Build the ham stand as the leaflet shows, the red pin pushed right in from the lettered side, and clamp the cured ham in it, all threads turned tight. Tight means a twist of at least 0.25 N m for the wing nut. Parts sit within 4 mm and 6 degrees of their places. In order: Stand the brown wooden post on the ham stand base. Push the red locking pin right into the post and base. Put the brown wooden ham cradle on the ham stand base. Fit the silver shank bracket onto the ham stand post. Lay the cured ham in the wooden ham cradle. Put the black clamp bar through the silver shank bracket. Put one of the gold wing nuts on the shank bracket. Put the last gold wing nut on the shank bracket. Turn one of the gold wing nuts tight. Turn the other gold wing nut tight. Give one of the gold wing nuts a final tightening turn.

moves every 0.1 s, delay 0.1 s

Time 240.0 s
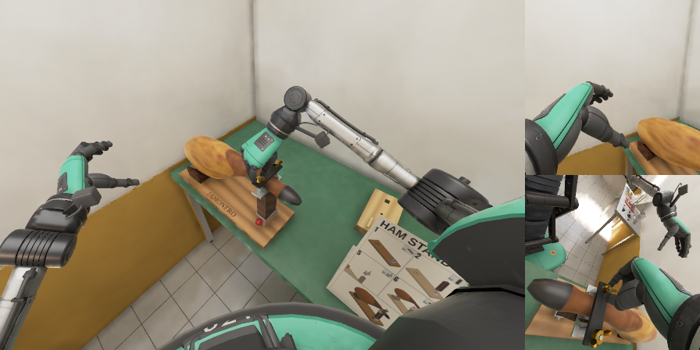C548 R497603343491598515422502437005t515533625i515560626m507545563r489542556l478542551e578575301 L414583334520557580559558444093t515507624i521400625m504399626r488399622l473401605e412596201 E484548

Rt501510497i502490497
Rt501511496i502489496
Rt501513496i502487496
Rt501509497i501491497
Rt500502500i500498500
Rt500499500i500501500
Rt500498500i500502500
Rt500498500i500502500
Rt500498500i500503500
Rt500496500i500505500m500500502r500499502l500499501
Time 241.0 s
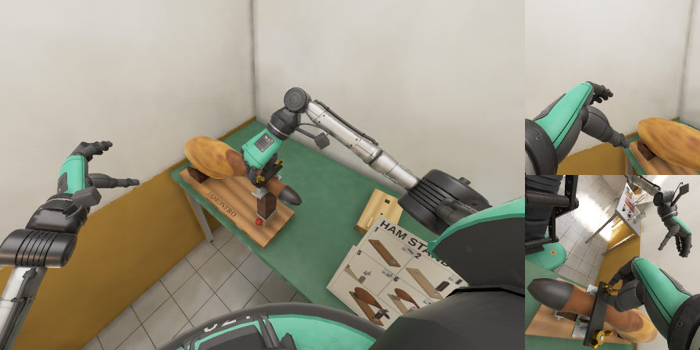C548 R497604343491598515422502437008t515530624i516562626m507545563r489542556l478542551e578575301 L414583334520557580559558443093t515507624i521400625m504399626r488399622l473401605e412596201 E484548

Rt500497500m500501504r500499504l501497503
Ri499502500m500499504l501498505
Rm500498507r500499507l500499503
Rm500499506l500500502
Rr500499505l500500502
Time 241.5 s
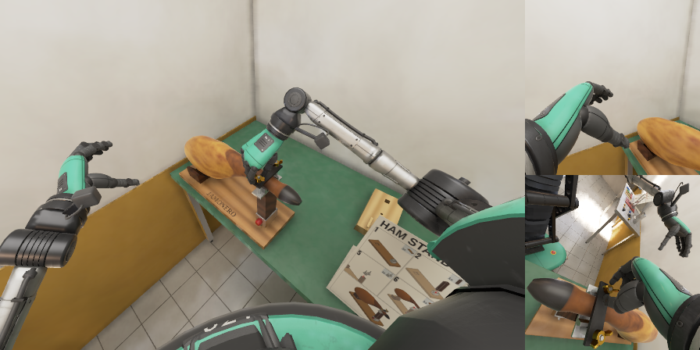C548 R497604343491598515422502437013t515527624i515567626m507543569r490541563l478539555e578575301 L414583334520557580559558444093t515507624i521400625m504399626r488399622l473401605e412596201 E484548

Rm500500502
Rm499500502
Rl501500502
R501497499m500500502
R501491498m500500501e503495503
R502482497l500500501
